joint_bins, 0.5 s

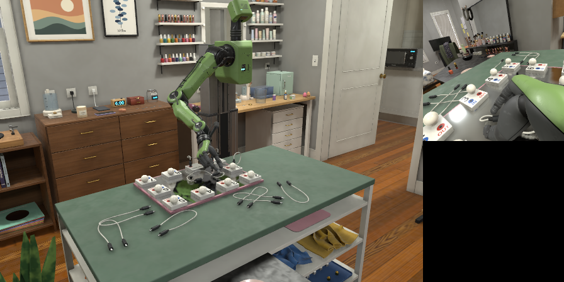R joints -11 51 82 -26 121, 497 -553 891, 71 17 -68, 28 -96 6, 12, tips 15 28 124, 15 66 125, 6 43 74, -10 40 66. Torso joints 776. Base. Camera 1499 -1439 1415, -73 62 -29, 65 76 -2

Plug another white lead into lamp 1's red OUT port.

102 160 153 117 165 32 128 128 128 128 128 128 128 128 128 128 128 128 128 128 128 128
